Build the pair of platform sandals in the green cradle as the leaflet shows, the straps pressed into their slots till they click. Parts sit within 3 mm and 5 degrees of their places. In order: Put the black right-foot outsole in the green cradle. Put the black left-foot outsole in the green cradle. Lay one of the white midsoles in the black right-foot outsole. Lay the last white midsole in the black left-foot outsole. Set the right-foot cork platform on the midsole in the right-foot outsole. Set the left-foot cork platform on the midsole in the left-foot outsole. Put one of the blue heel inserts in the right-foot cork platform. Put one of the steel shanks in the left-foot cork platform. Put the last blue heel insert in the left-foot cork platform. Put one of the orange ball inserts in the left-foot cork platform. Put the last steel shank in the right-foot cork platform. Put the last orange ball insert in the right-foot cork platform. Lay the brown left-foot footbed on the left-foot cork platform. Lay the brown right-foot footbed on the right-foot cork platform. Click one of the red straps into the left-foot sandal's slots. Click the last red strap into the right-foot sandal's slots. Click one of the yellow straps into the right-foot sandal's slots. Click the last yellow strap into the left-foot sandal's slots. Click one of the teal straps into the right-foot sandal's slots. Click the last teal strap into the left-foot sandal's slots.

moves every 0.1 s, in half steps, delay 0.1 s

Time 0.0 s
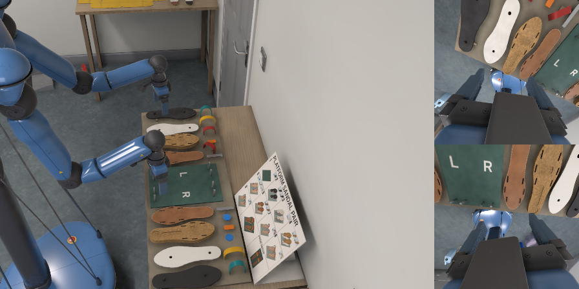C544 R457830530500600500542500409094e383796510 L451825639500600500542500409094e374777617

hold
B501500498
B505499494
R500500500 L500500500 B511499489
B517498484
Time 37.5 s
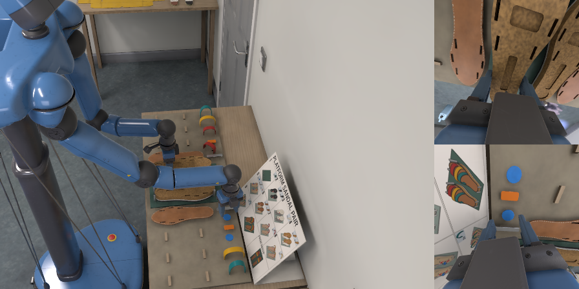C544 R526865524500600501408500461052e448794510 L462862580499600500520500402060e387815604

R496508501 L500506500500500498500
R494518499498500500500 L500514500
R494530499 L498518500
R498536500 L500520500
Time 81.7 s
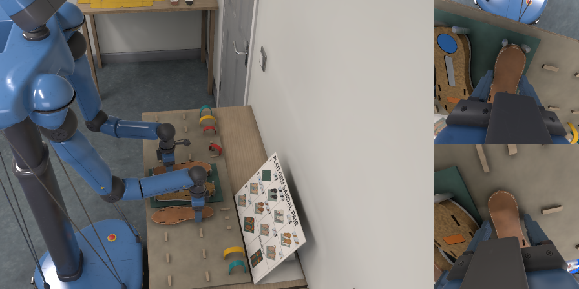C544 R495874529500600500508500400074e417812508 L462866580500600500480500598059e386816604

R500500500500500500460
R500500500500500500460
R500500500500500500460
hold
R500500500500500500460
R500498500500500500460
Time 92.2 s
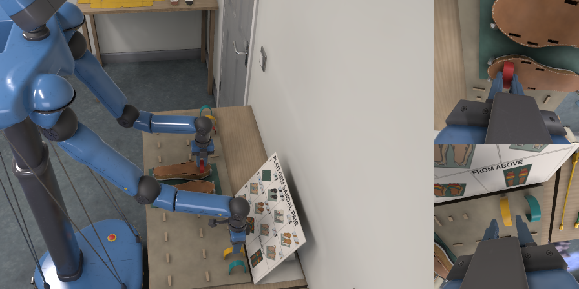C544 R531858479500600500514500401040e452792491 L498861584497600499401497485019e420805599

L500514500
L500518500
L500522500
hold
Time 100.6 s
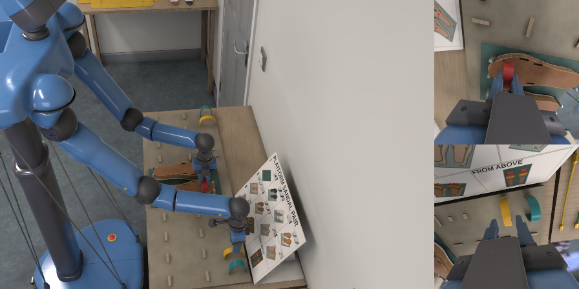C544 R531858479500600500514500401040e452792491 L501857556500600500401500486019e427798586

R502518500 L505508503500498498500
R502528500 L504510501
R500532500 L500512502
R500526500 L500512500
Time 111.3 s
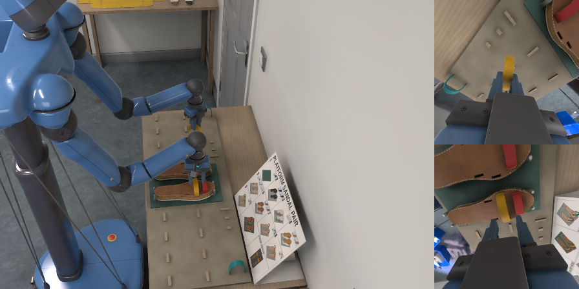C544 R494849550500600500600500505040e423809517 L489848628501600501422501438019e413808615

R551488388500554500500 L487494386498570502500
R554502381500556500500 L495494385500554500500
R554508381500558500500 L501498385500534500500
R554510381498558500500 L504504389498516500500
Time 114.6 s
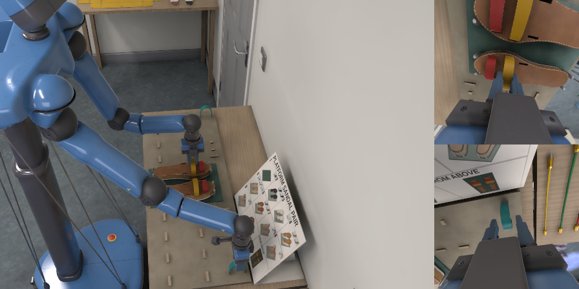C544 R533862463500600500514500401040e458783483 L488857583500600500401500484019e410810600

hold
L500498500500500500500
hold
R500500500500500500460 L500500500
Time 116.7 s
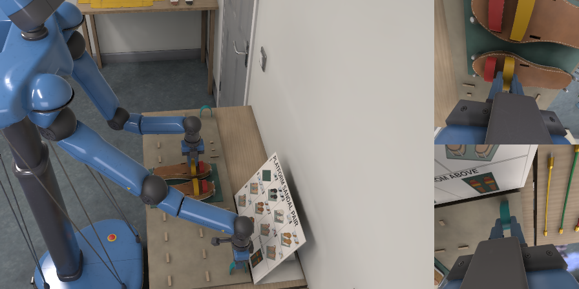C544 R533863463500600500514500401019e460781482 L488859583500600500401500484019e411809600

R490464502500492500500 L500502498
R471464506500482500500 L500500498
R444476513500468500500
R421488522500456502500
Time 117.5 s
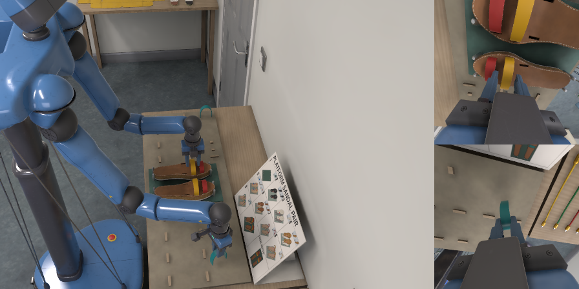C544 R512853471501600500556500417019e435804490 L488858583500600500401500484040e410810600

R434492597500434502500 L506448542500482500500
R443494603500434502500 L511458573500468500500
R452494608500434502500 L514476599500458502500
R461492610500434500500 L515490613500450502500
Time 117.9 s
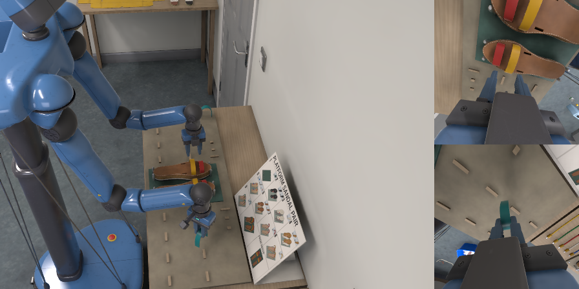C544 R497851492500600500588500453019e420812498 L489847592501600500404501471040e412809603

R466492613502438500500 L516502619500448500500
R468492615502444502500 L518508619500448500500
R472492614500456502500 L518510619500448500500
R476492615500468500500 L516510619502448500500
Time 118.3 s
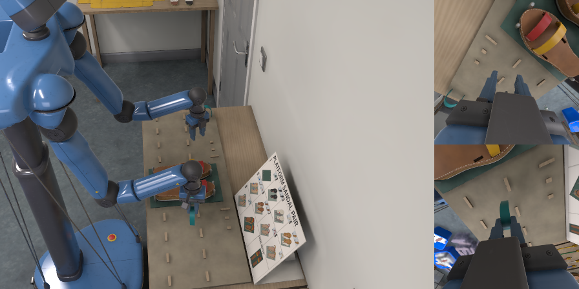C544 R489849516500600500600500497019e414814504 L493847618500600499422499437040e416807611

R481492616502480500500 L516510619502448500500
R481492616 L516512619502448500500
R484496601 L518512619502448500500
R488504580 L518510619502448500500
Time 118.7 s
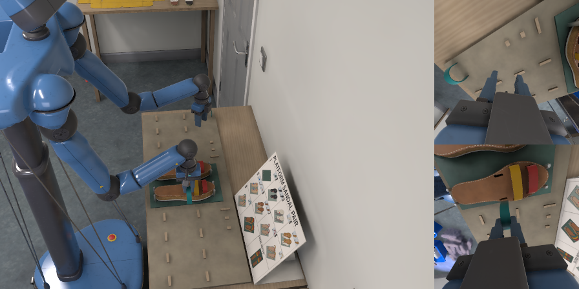C544 R485848540501600500599499513019e414813511 L496850644500600500453499412040e421803621

R494512552 L518508619502448500500
R496518521 L515510617502448500500
R499514504 L515508603502454498500
R498506500 L513506583502462498500
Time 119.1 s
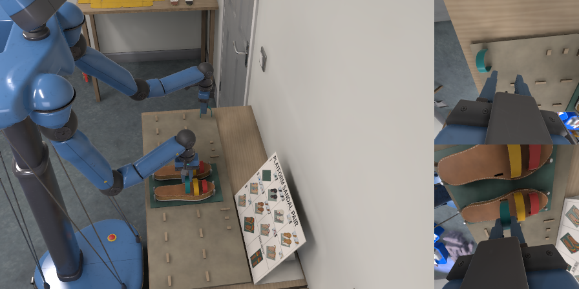C544 R483850552500600500599500513019e415812515 L500852670499600500492500400040e429794634

L509508555500476500500
L504512528500488500500
L502510508
hold
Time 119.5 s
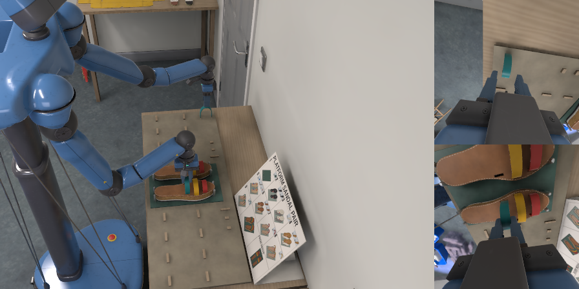C544 R483851552500600500599500513019e415812515 L502854684499600499512499401040e434786643

L500498498502500500500
hold
R500500500
L500500500
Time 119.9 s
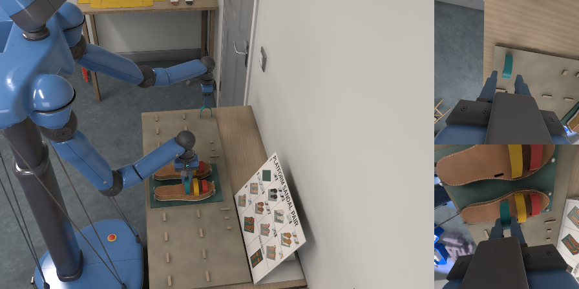C544 R483851552500600500599500513019e415812515 L502855684500600500512500401040e434786643

hold
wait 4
R496496501
hold
hold
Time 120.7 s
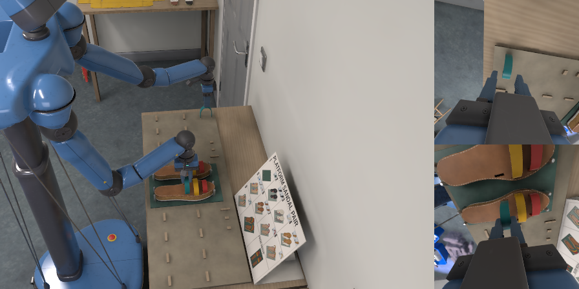C544 R482850553500600500599500513019e415812515 L502855684500600500512500401040e434786643

hold
R498504498 L500506498500498500500
R498508498 L502516498500496500500
R498512500 L502528498
R498512500 L500534500
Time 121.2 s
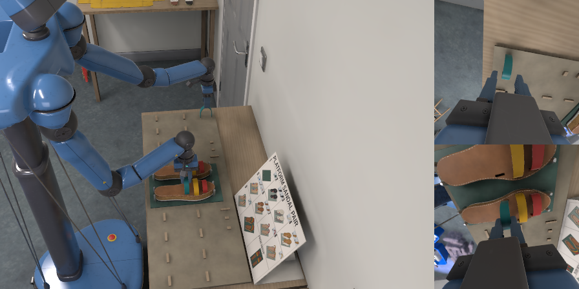C544 R482851552500600500599500513019e414813514 L502857683500600500514500401040e434786643

R498512500 L498530500
R500512500 L500516500
L500506500
R498500500500500502500
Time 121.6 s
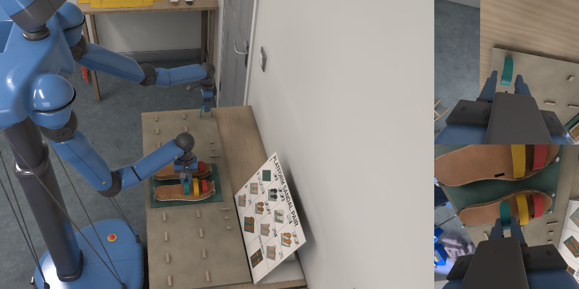C544 R482854552501600500599499513019e414813514 L502863683500600500514500401040e436784644

hold
hold
R498504500 L498500500500498500460
R498510500
R498514500 L500498500
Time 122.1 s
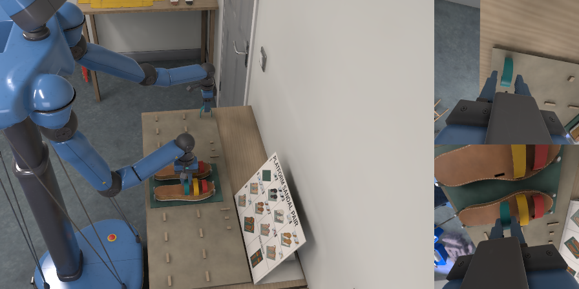C544 R482855552500600500599500514019e414813514 L502863683500600500515500401040e436784644

R498516500
R498520500
R498524500
hold
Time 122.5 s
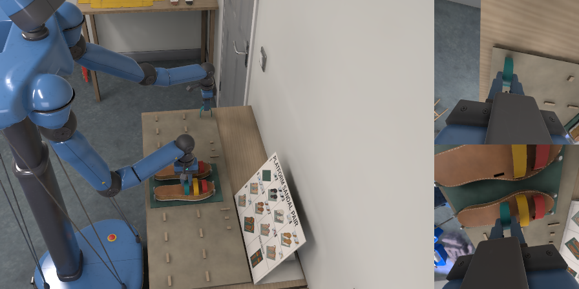C544 R482856552500600500599500513019e414813514 L502863683500600500515500401020e436784644

hold
hold
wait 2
L505504503
L507504503
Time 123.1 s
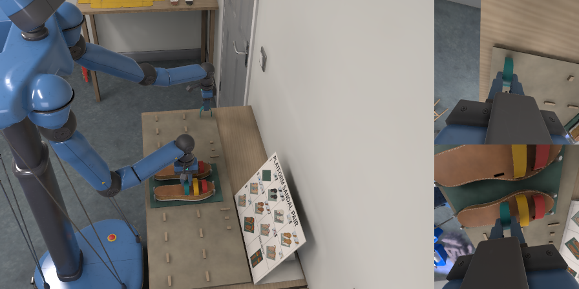C544 R482856552501600500599499513019e414813514 L502863683500600500515500401020e436784644

hold
hold
R498514500 L502486502
R498506500500500502511 L500470500500502500500
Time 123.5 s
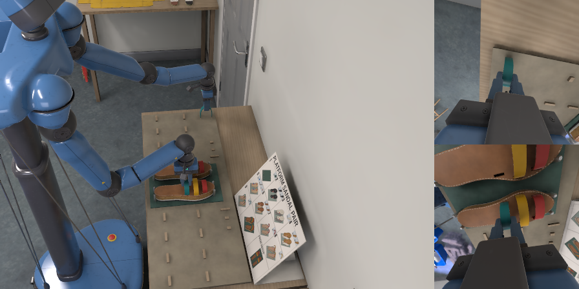C544 R482856552501600500599499513019e414813514 L502863683500600500515500401020e437783644

R498504500 L489466494498510500500
L470470484498520500500
L444480466500534500500
R498496500 L425486450500548500500
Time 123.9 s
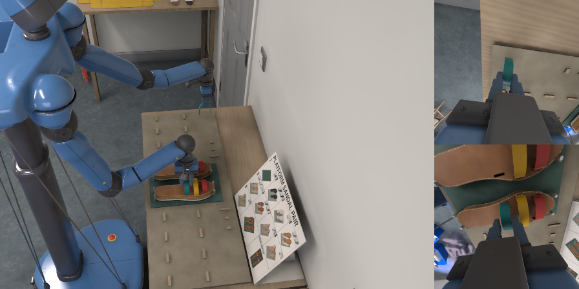C544 R482856553499600500599501513030e414813514 L500856682500600500507500400020e431790641

R498488498 L421490430500558500500
R499480496500500500540 L428492415500562502500
R506470480500500500540 L441494402500564502500
R512460459500500500535 L456494393498566502500
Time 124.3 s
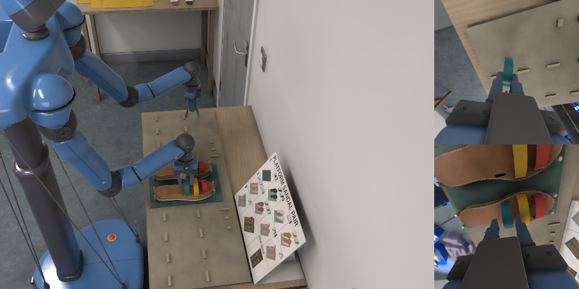C544 R482854552500600500599500513044e414813514 L484853668501600501467501406020e414806629

R519470423 L469492386498566502500
R525488393 L479492384498564502500
R530500376 L487492384498564500500
R531506371 L493492383500564500500
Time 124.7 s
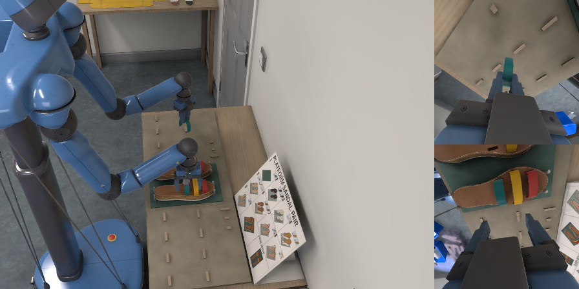C544 R486848537500600500599500513079e415813510 L476851644500600500427500432020e403812617

R528510378 L499492382500560500500
R526510389 L501492385498554500500
R521506414 L505492385498542500500
R513504444 L509492384498530500500
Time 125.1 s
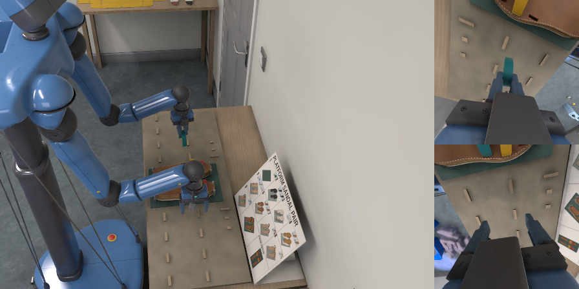C544 R492850510499600501599500513079e416813503 L475849619500600501404501471020e399814610

R507502472 L512492385498516500500
L512492387498506500500
R502500500 L511496402
L509502423
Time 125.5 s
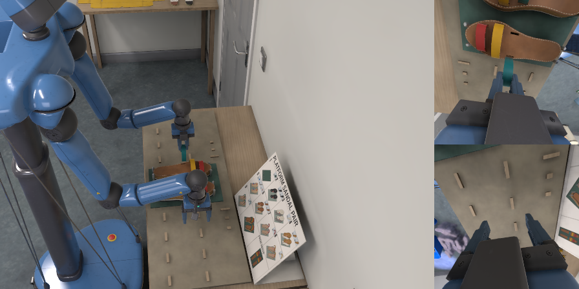C544 R494850503500600500599500513079e417813501 L478848594500600500401500485020e402813604

L507512452
L504520481
L502516498
hold
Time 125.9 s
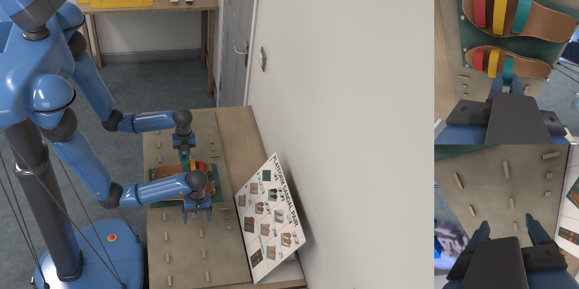C544 R494850503500600500599500513079e418813501 L479850583500600500401500485020e404812601

L498500500
hold
hold
hold
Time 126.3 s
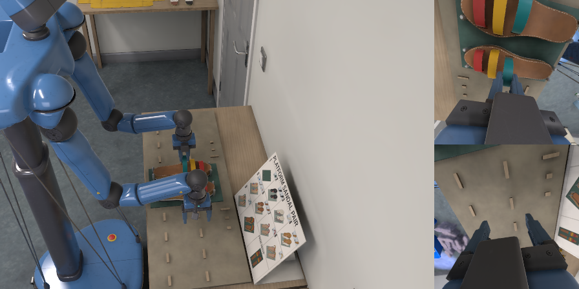C544 R494850503500600500599500513079e417813501 L479851583500600500401500485020e404812601

L500500500
hold
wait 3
L498498498
hold
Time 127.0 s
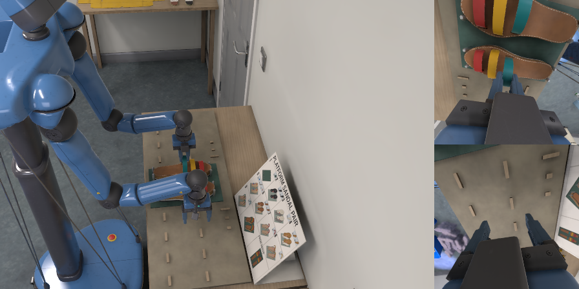C544 R494850503500600500599500513079e417813501 L479851583500600500401500485020e404812601

L498498498
hold
hold
L498504500
L498508500500498500500
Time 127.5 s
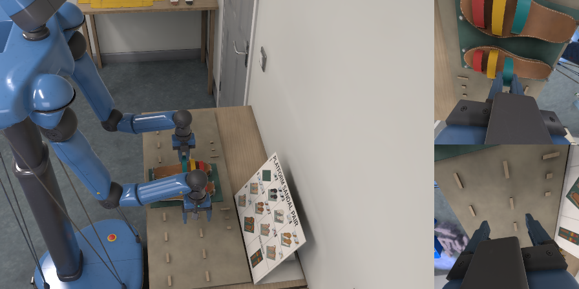C544 R494850503500600500599500513079e417813501 L479850582500600500401500485020e403812601

L500512500
L500514500
L500512500
L500510500
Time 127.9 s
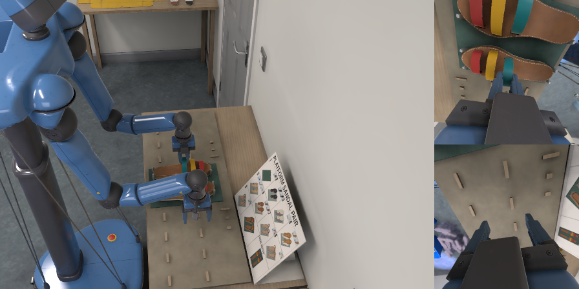C544 R494850503500600500599500513079e417813501 L478853582500600500401500484020e403813601

hold
hold
hold
L500504498
L500510498
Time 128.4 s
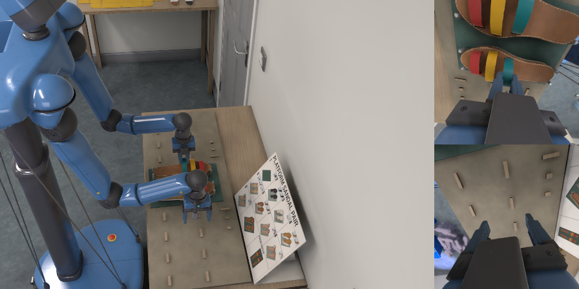C544 R494850503500600500599500513079e417813501 L479854582500600500401500484020e402813601

L500514500
L500514500
L500518500
L500522500
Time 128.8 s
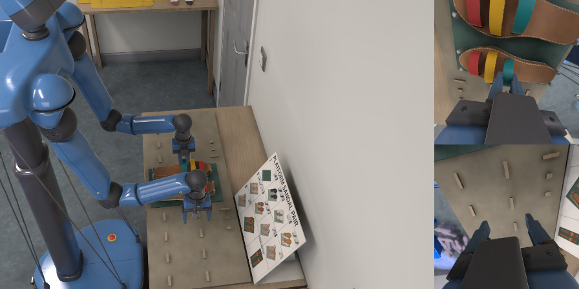C544 R494850503500600500599500513079e417813501 L479856582500600500401500484020e402813601

hold
L500522500
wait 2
L500512500
L500504500500500500511
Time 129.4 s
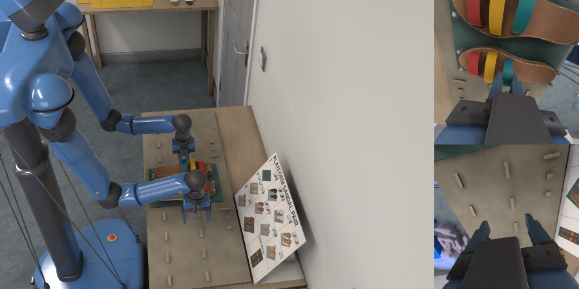C544 R494850503500600500599500513079e417813501 L479856582500600500401500484020e403813601

L500502500
hold
hold
L500498500
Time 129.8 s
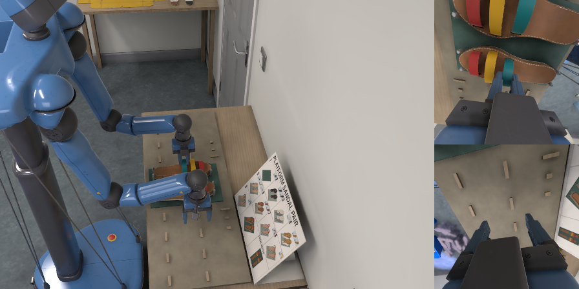C544 R494850503500600500599500513079e418813501 L479856582500600500401500484028e402813601

L500488500
L499478504500500500540
L498466523500500500540
L498460549500500500535
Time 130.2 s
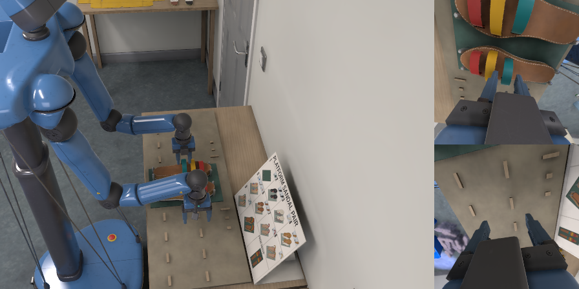C544 R494850503500600500599500513079e418813501 L478854583500600500401500484045e402813601

L495472587
L493490616
L494502630
L494508630
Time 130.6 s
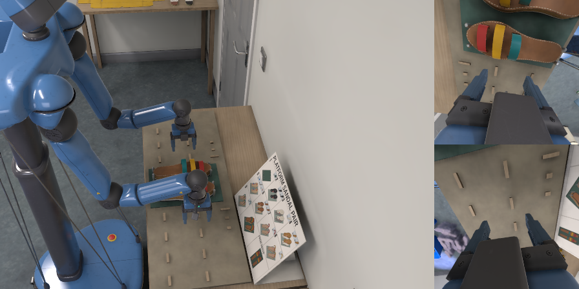C544 R494850503500600500599500513079e418813501 L478848600501600500401501484080e401813606

L494510624
L494508611
L496504582
L498504551
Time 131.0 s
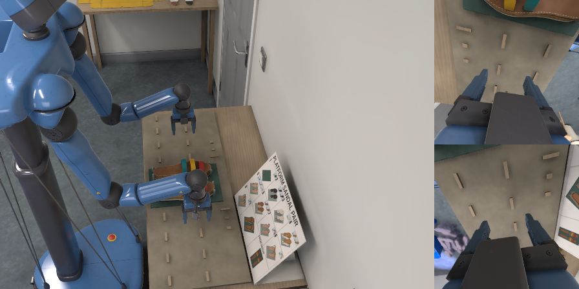C544 R494850503500600500599500513079e417813501 L476850627500600499401500484080e401813613

L499502525
hold
hold
hold
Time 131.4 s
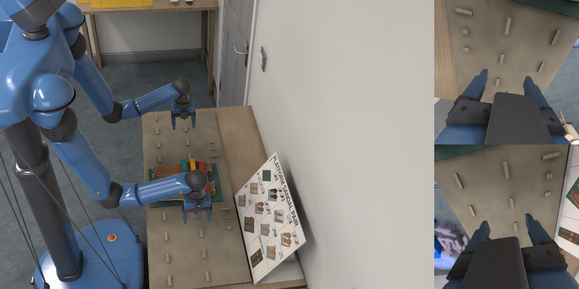C544 R494850503500600500599500513079e417813501 L476850634500600500401500484080e401813614

hold
hold
hold
hold
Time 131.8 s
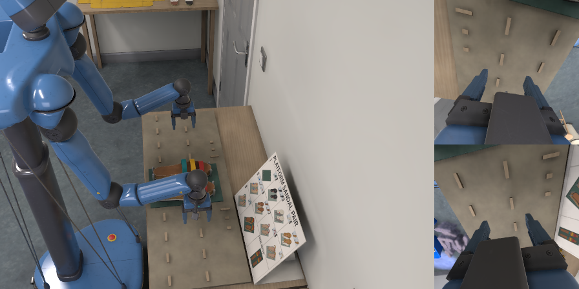C544 R494850503500600500599500513079e417813501 L476850634500600500401500484080e401813614

hold
hold
hold
hold
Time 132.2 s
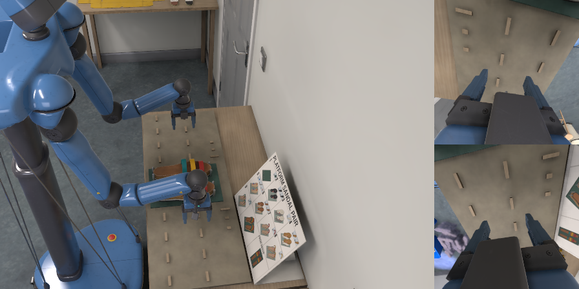C544 R494850503500600500599500513079e417813501 L476850634500600500401500484080e401813614

done
